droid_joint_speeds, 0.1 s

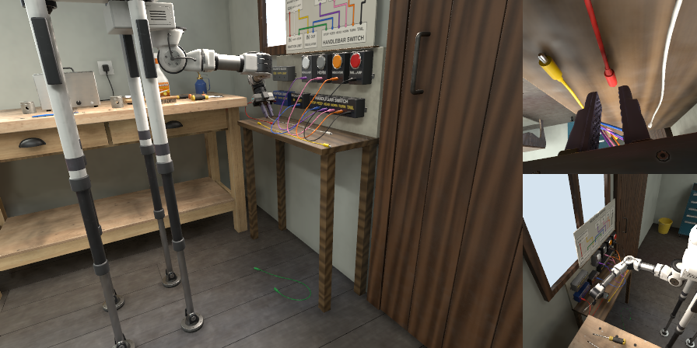R joints 15 85 -101 86 74 -116 162, 734 121 806, -3 -63 -78, 100 -4 0, 20. Torso joints 612. Base. Camera -112 -1271 1061, 46 82 -33, 86 -50 -5

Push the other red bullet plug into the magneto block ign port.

[-0.01, 0.01, -0.01, -0.03, 0.04, -0.01, 0.03, 0.82, 0.000, 0.000, 0.000, 0.00]
